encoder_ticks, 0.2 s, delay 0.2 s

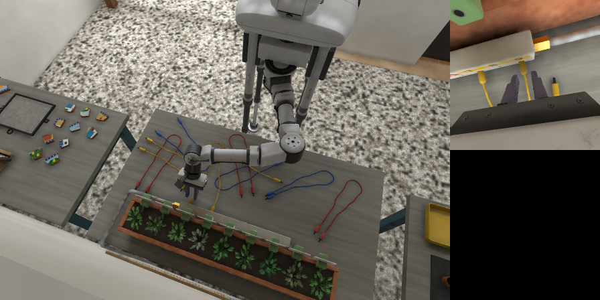R joints -27 95 91 101 110 82 -76, 805 -203 46, 43 1 -90, -1 -100 -1, 26. Torso joints 603. Base. Camera 1095 82 1169, -43 -18 -89, -33 94 -3
1741,3133,3083,3198,3298,2979,1186,26,603,0,0,2048

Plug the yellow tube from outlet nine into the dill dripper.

1747,3146,3058,3317,3276,2983,1193,29,603,0,0,2048
